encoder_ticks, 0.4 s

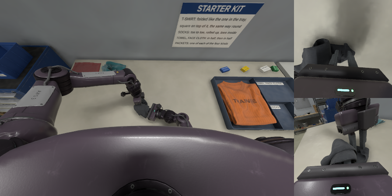R joints -17 9 -12 90 -52 -1 172, 368 40 47, 37 89 -28, 91 -40 -6, 4. L joints 69 25 -104 87 -59 -14 59, 435 49 27, 1 -14 -99, 100 1 1, 28. Torso joints 843. Base. Head 0 63. Camera 118 0 713, 45 0 -89, 0 -100 0
1855,2153,1908,3077,1458,2035,4008,4,2837,2333,870,3040,1379,1892,2718,28,843,0,0,2048,2047,2765

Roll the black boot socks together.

1855,2153,1908,3075,1458,2036,4008,2,2836,2325,858,3020,1395,1900,2709,36,843,0,0,2048,2048,2765
